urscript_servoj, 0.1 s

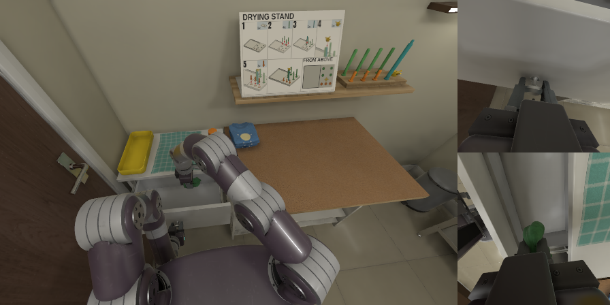R joints -35 65 -10 81 0 43 -52, 476 107 817, 0 0 -100, 100 -4 0, 14. L joints 3 48 86 72 -2 -78 -2, 351 196 656, 78 0 -63, -1 -100 -1, 34. Torso joints 662. Base. Camera 20 -7 1536, 65 -10 -75, -15 -99 0
servoj([-0.6155, 1.1413, -0.1822, 1.4202, 0.0002, 0.7544, -0.9122]) # right
rq_move(216) # right
servoj([0.0495, 0.8447, 1.5023, 1.2651, -0.0408, -1.3651, -0.0418]) # left
rq_move(162) # left
set_torso([0.662])
set_base([0.000, 0.000, 0.0000])

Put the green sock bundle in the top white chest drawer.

servoj([-0.6144, 1.2169, -0.1525, 1.3792, 0.0016, 0.6863, -0.9136]) # right
rq_move(236) # right
servoj([0.0119, 0.8465, 1.5058, 1.2699, -0.0149, -1.3600, -0.0150]) # left
rq_move(190) # left
set_base([0.000, 0.000, 0.0003])
